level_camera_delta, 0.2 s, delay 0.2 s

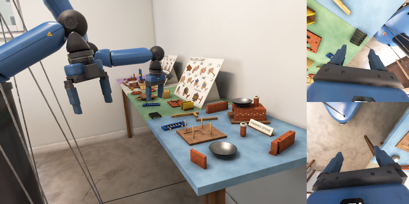R -190 152 572, 9 100 -2, 66 -4 75, 94. L -18 262 1026, -13 98 14, -78 -1 -63, 67. Base. Camera 376, -2 27 96, 100 9 0

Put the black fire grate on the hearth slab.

R516499486478450468500 L496537500531538515500 B500500500
